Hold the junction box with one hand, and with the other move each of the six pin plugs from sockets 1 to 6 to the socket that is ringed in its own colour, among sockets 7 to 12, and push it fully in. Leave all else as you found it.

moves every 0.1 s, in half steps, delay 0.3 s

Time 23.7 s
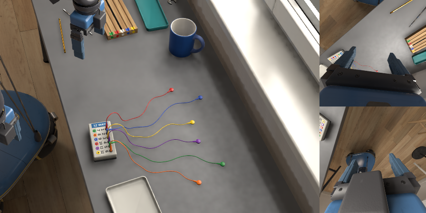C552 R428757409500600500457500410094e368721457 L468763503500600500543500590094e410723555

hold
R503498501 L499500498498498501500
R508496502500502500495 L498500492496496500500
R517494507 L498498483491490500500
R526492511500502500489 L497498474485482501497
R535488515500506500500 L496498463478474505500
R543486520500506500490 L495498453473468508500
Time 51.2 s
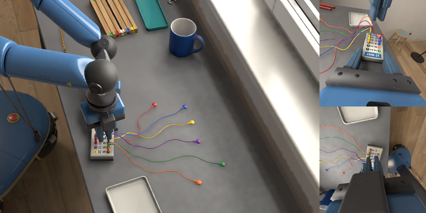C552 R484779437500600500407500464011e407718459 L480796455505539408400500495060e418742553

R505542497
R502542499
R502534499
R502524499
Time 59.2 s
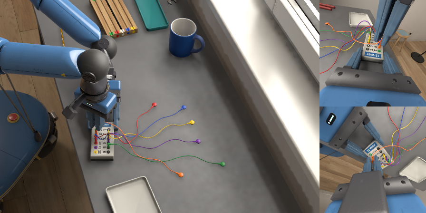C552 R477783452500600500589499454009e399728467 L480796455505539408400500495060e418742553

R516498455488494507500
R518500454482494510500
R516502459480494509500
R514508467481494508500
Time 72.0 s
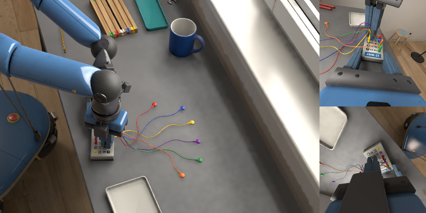C552 R484791441500600500404500529005e408718461 L480796455505539408400500495060e418742553

R502486499
R502488499
R502492499
hold
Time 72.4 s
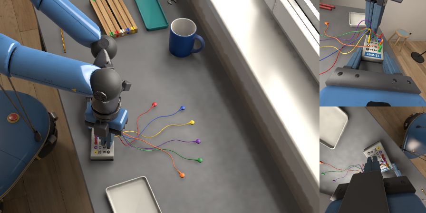C552 R484789441500600500404500529005e408719461 L480796455505539408400500495060e418742553

hold
R502494499
R502482499
R498474496
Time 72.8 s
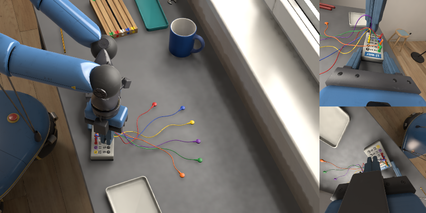C552 R484786441500600500404500529005e408719461 L480796455505539408400500495060e418742553

R494470494
R485476490
R477488487
R472500486
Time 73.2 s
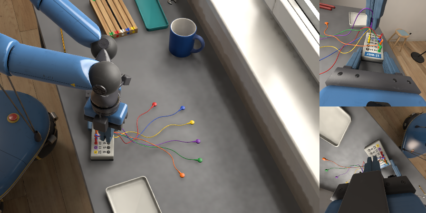C552 R484782441500600500404500529005e406720461 L480796455505539408400500495060e418742553

R473506485
R483516489
R492526493
R498532496
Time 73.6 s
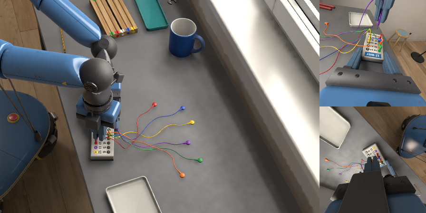C552 R479779439500600500404500529005e402724461 L480796455504539408400500495060e418742553

R502530499
R502522499
R502516499
hold
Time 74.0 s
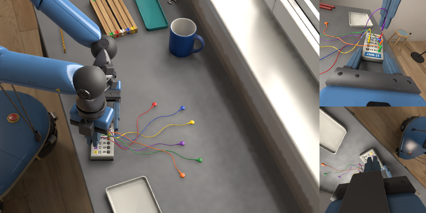C552 R476784437500600500404500529005e400726460 L480796455504539408400500495060e418742553

hold
hold
R504504498
hold
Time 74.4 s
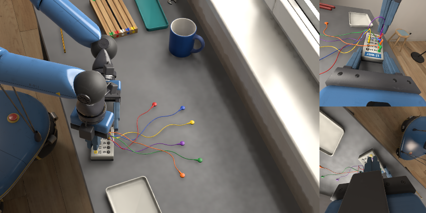C552 R476787437500600500404500529005e400726460 L480796455504539408400500495060e418742553

R502506499
R502510499
R502514499
R502514499
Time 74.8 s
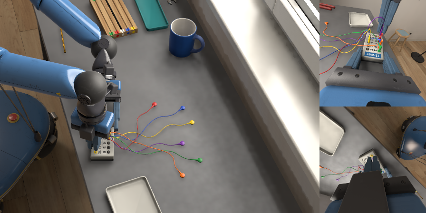C552 R476787437500600500404500529005e400726460 L480796455505539408400500495060e418742553

R502516499
R502516499
R502520499
R502522499
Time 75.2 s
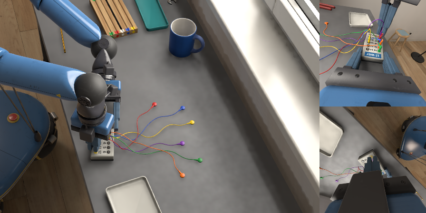C552 R476789437500600500404500529005e400726460 L480796455505539408400500495060e418742553

L498520501
hold
hold
R502508499
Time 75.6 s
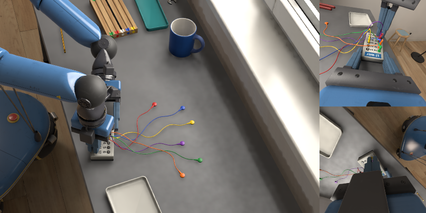C552 R476791437500600500404500529005e400726460 L480796455505539408400500495060e418742553

R502504499498500501510
R502504499498500501505
hold
hold
R502500499 L498518501
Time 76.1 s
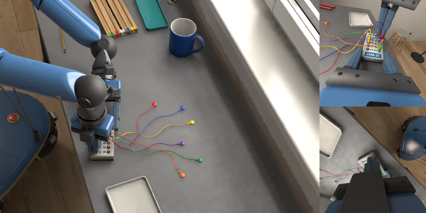C552 R476791437500600499404500529005e400726460 L480796455505539408400500495060e418742553

R502492499
R502482499
R502468499500496500500
R504460500500490500500
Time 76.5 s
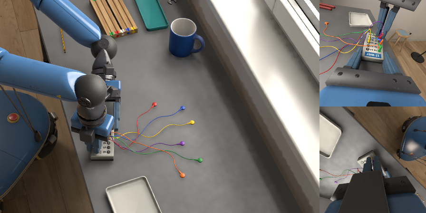C552 R476791437500600499404500529009e400726461 L480796455505539408400500495060e418742553

R505460502501478502504
R506466503501464502500
R507480505500450500500
R508494507500440500500
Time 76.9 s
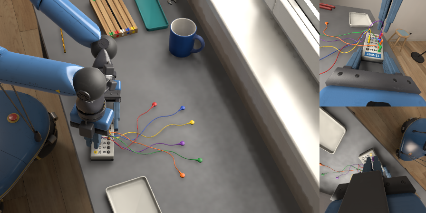C552 R476783438500600499403500524009e400726461 L480796455505539408400500495060e418742553

R511500508501432502497
R511502508501424502500
R512502509501416502500
R513502511500410500500
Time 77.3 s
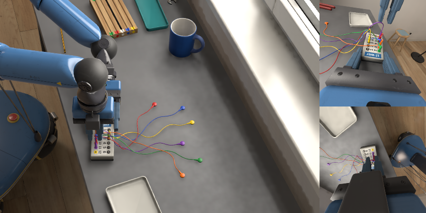C552 R477779439500600499401500490013e401726461 L480796455505539408400500495060e418742553

R513500511502406499500
R511502512500404500500
R513502511500402500500
R513504511500402500500
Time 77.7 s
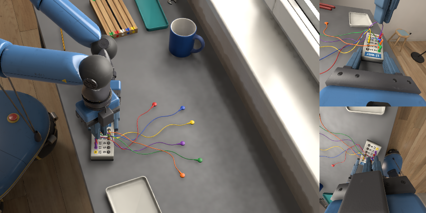C552 R480779442500600500432500426010e403724462 L480796455505539408400500495060e418742553

R513502511500404500500
R513502511501406502500
R513500511500410500500
R510502510500416500500
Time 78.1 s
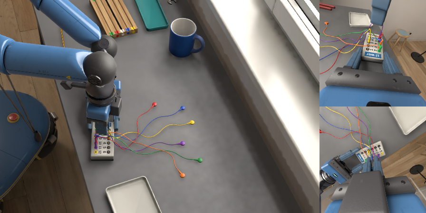C552 R482779445501600500501500400010e405723463 L480796455505539408400500495060e418742553

R509502509500424500500
R511502508500432500500
R510506506500440500500
R507512505500450500500
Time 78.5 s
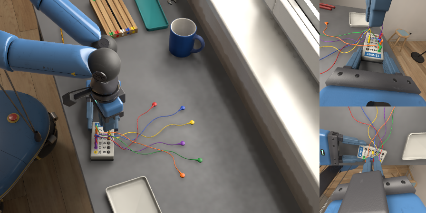C552 R484779447500600500557500418010e406721464 L480796455505539408400500495060e418742553

R506524503500464500500
R505536502500476500500
R503542501
R500542500500498500500
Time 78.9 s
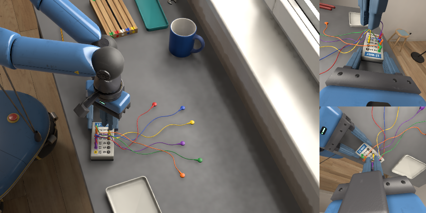C552 R485780449500600500588500452010e407720465 L480796455505539408400500495060e418742553

R500534500
R502524499500500500490
R504512498
hold
